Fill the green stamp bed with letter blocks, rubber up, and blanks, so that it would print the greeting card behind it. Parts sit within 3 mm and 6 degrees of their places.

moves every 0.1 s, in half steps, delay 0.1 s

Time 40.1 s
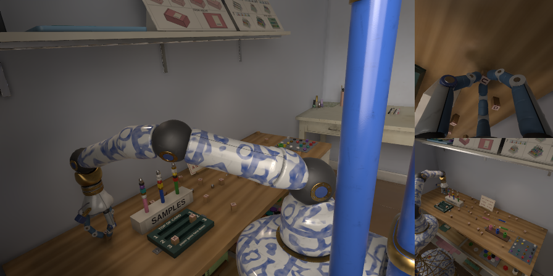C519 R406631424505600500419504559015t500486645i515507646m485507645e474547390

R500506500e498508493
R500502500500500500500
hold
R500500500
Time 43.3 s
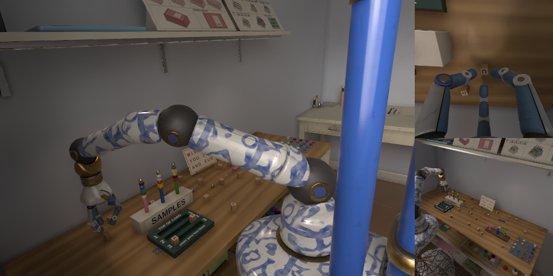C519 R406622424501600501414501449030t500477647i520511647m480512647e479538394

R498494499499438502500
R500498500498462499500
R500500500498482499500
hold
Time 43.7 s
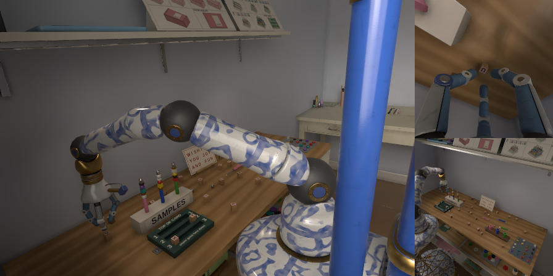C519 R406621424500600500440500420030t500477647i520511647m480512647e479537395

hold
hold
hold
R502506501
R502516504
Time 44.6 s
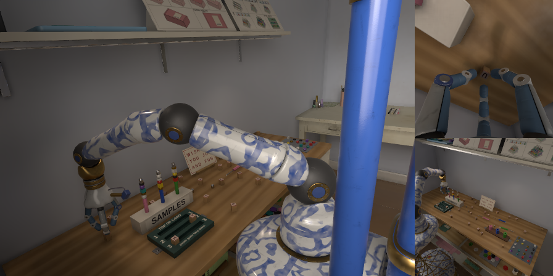C519 R406627425500600500441500419030t500477647i520511647m480512647e478539396

R500520500
R500512500
R500506500
hold
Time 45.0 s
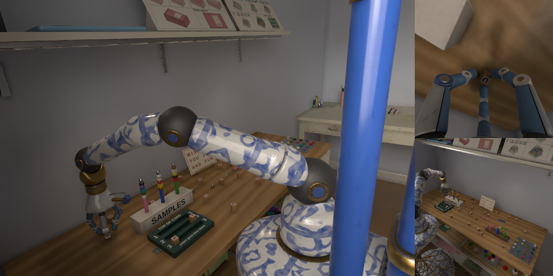C519 R406630425500600500441500419030t500477647i520511647m480512647e478541396

hold
Rt500503500i498499500m502499500
Rt500508500i493496500m507496500
Rt500512500i490494500m510494500
Rt500503499i495497498m505497498
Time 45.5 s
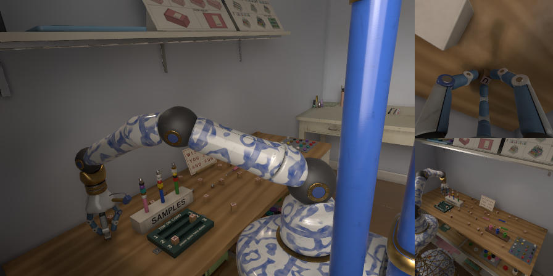C519 R406630425500600500441500419019t500484647i516509647m484509647e478541396

Rt500504497i492496495m508496495
Rt500504496i489495493m511495493
hold
hold
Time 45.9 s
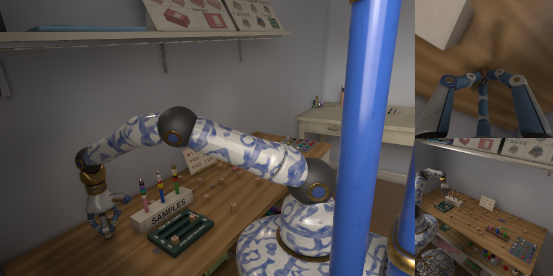C519 R406630425500600500441500419015t500486644i515506645m485507645e478541396

R500490500
R503480500
R515462494500502500500
R536450488i490497496
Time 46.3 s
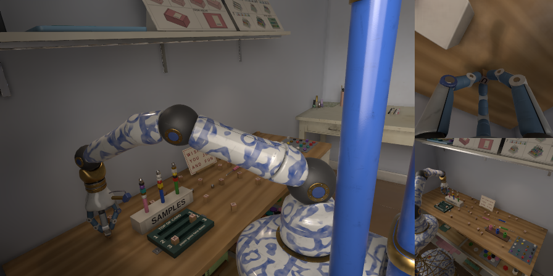C519 R407627425500600500440500420015t500486644i515506645m485507645e479538396

R570448477500504500500t500503499
R600460468500506500500e573402461
R618472464500506500500i490497495e583404461
R627482466498506499500e588414471
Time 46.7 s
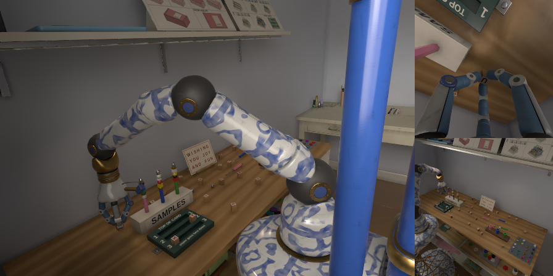C519 R425618418499600500438499422015t500486645i515506646m485507645e493519389

R631490472498506499500m510497495
R631494477500506497500
R631500487500506497500
R625508495500506497500m510497496
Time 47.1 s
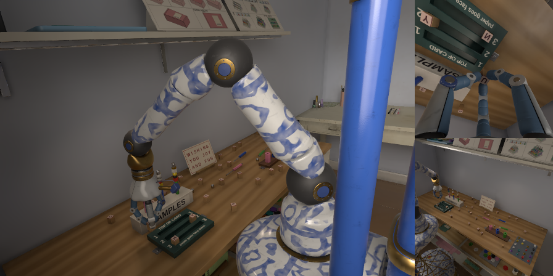C519 R452617413498600500435499424015t500486645i515506645m485506645e513504387

R596524503500504497500
R562534506500504497500
R531532507
R512522504
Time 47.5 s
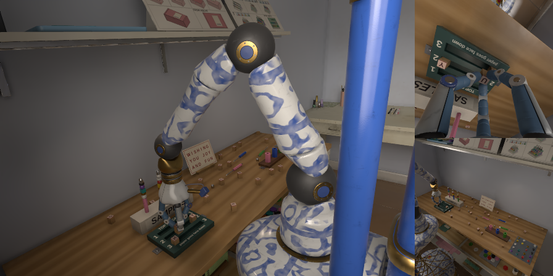C519 R467622414499600500433499426015t500486645i514506645m485507646e519501388

R502510501
hold
hold
hold
R500500500
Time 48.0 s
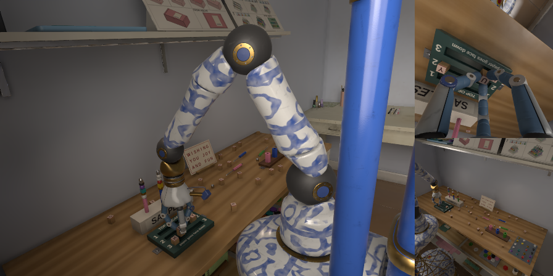C519 R467624414499600500433499426015t500486645i514506645m485507646e518502388

hold
Rm511498495
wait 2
R500502500
R500504497499500502500i489498495
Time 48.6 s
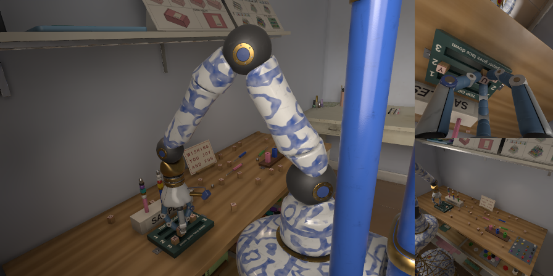C519 R467624414499600500433499426015t500486645i515506645m486507645e518502388

R498504496
R497504495499500502500m510497495
R497506495499500502500
R498508496497500503500
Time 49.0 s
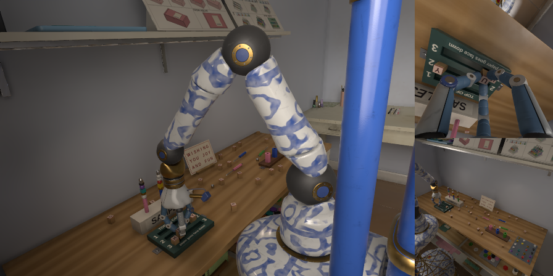C519 R466625413498600499433498426015t500486645i515507645m485507645e517502389

R500510497
R498510499
R498510499
R498510499
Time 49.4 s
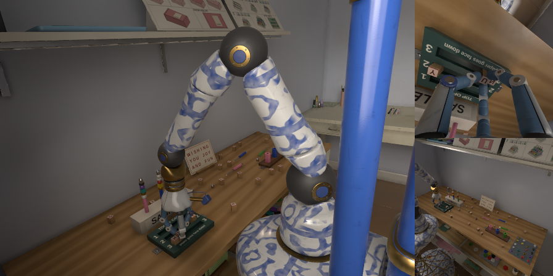C519 R466627413497600498433497426015t500486645i514507645m485507645e516503389

R500508500
R500508500
hold
hold
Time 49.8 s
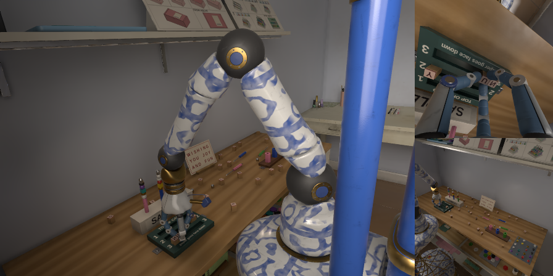C519 R466629412497600498433497426015t500486645i514507645m485507645e514503389

hold
Rm511497495
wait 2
R500500500t500501499i495499498m506499498
Rt500501500i499500500m501500500
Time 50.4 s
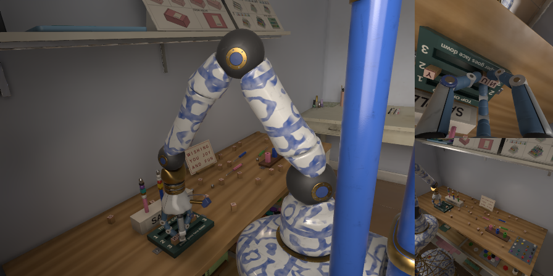C519 R466629412497600498433496426015t500486645i515507645m485507645e514503389

Rt500499500i501500500m499500500
Rt500498500i501501500m499501500
Rt500497500i502501500m498501500
Rt500497500i502502500m498502500
Rt500497500i503502500m497502500
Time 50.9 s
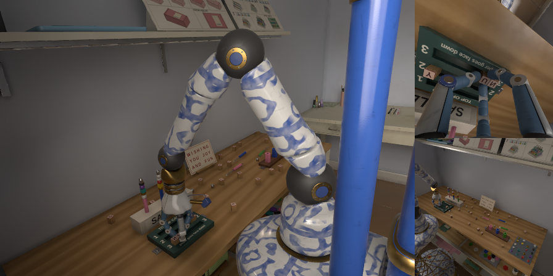C519 R466629412497600498433496426020t500484645i517508646m483508646e514503389

Rt500496501i502502500m498502500
Rt500496501i502502500m498502500
Rt500496501
R500496500t500497501i501502501
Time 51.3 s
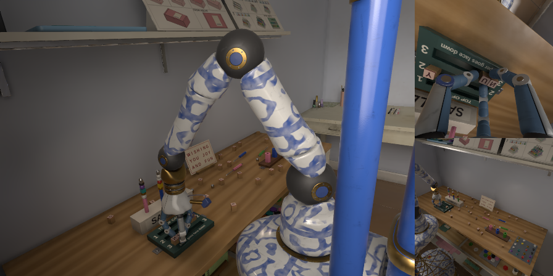C519 R466629412497600498433496426027t500479646i519510646m481510646e514503389

R500488500m499501501
R506474505500496500500
R517460514500488500500
R538458533501476498500t500499500
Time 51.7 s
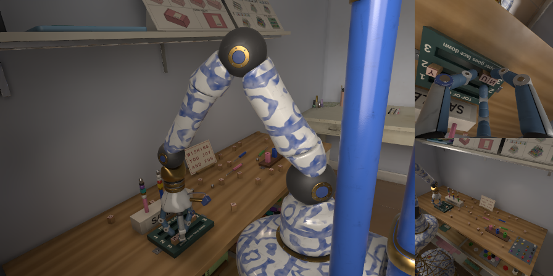C519 R467625413497600498434496425030t500477646i520511647m479511647e519501390

R564468554501460498500
R582480571501450498500
R591488578503446500500
R594494581504444498500
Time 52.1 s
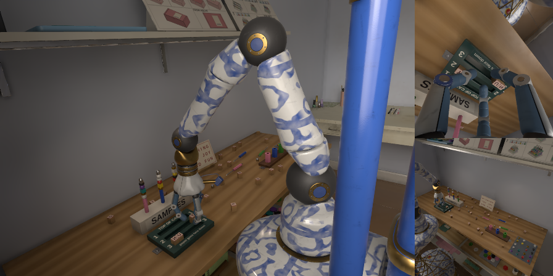C519 R481619425498600498459497409031t500476646i520512647m479511647e530497395

R594498581504444498500
R591504581504444498500
R593508580504446498500
R578510568504454498500e500504516
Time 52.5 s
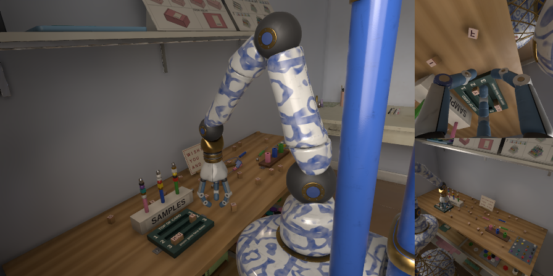C519 R500619441498600499498499400031t500476646i520512647m479511647e537496400

R555510547503468497500e493504512
R530510527503480497500
hold
hold
